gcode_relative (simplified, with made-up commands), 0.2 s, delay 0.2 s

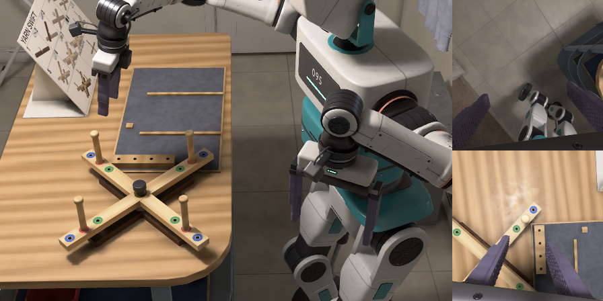R 587 -239 253, 16 -11 -98, -55 -84 0, 61. L 310 391 321, 0 0 -100, 67 -74 0, 128. Base. Camera 789 1193 1287, -25 -72 -65, -94 35 -3

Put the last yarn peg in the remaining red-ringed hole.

M2
